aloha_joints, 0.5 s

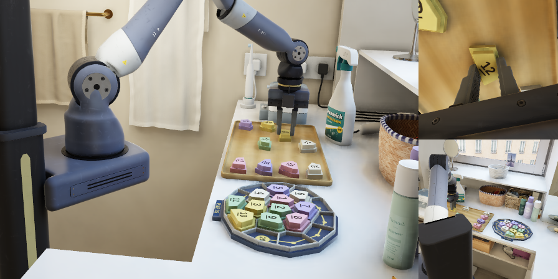R joints 28 49 71 0 60 -62, 531 -249 32, 0 0 -100, 56 -83 0, 26. Torso joints 480. Base. Camera -629 -1000 414, 71 64 -29, 68 -74 4
[0.488, 0.849, 1.238, 0.002, 1.049, -1.077, 0.24, 0.480, 0.000, 0.000, 0.000]

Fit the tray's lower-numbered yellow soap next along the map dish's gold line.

[0.489, 0.817, 1.221, 0.005, 1.097, -1.079, 0.19, 0.480, 0.000, 0.000, 0.000]
